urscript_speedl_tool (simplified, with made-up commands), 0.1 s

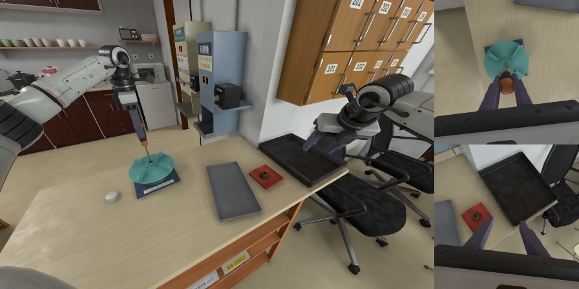R 361 301 425, 11 87 49, 97 0 -23, 66. L -305 283 506, 0 100 1, 48 1 -88, 28. Base. Camera 531, 0 56 83, 100 0 0

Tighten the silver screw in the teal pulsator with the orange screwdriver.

right: speedl(in_tool([0.000, 0.000, 0.000, 0.00, 0.00, 0.00]), a=5)
right: rq_move(123)
left: speedl(in_tool([-0.001, -0.004, 0.000, 0.01, 0.00, 2.03]), a=5)
left: rq_move(218)
set_base([0.000, 0.000, 0.00])
